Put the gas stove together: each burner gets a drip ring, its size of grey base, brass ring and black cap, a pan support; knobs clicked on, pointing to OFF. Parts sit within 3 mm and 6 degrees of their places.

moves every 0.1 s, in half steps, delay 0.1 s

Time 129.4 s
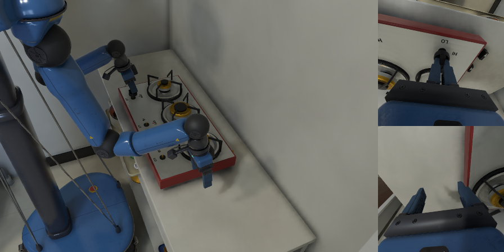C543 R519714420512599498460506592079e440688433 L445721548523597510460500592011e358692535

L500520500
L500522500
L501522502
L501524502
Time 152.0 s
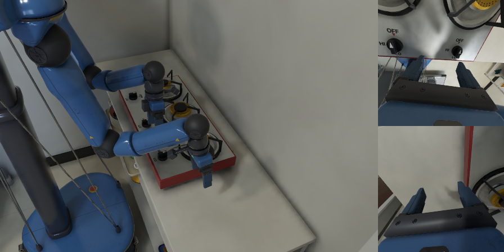C543 R519714421512599498460506592079e440688433 L475708474502598479538479410080e409681517

L487482537495500485500
L494492518
hold
hold
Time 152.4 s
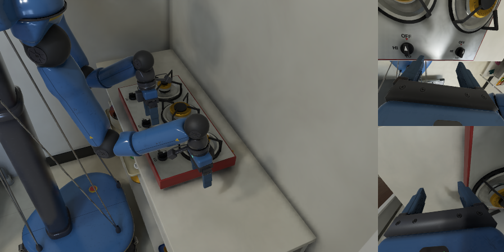C543 R519714420512599498460506592079e440688433 L472704481511596476535473410080e401686523

hold
hold
L498500501
hold
L498500501
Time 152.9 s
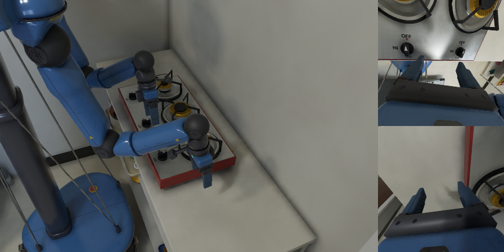C543 R519714420512599498460506592079e440688433 L472704481511596476535474410080e401686523

hold
hold
hold
hold
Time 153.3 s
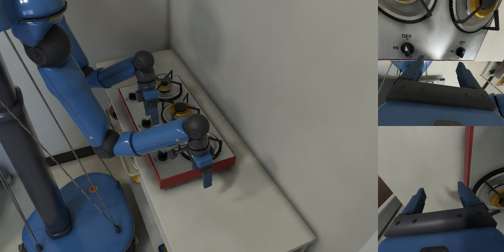C543 R519714420512599498460506592079e440688433 L472704481511596476535474410080e401686523

hold
hold
hold
hold
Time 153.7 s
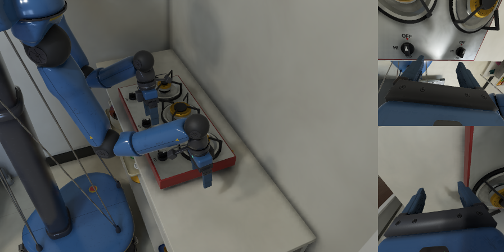C543 R519714420512599498460506592079e440688433 L472704481511596476535474410080e401686523

done
